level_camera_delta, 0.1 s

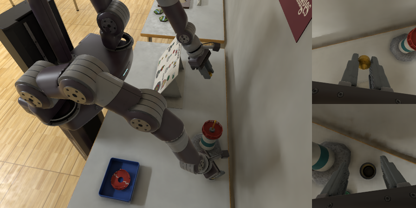R 228 807 307, 56 79 24, 39 0 -92, 64. L 219 614 653, 52 85 -10, -51 22 -83, 24. Base. Camera 917, -2 78 62, 100 3 0

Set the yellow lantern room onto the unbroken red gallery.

R501521499500501499500 L500500500500500500491 B500500500
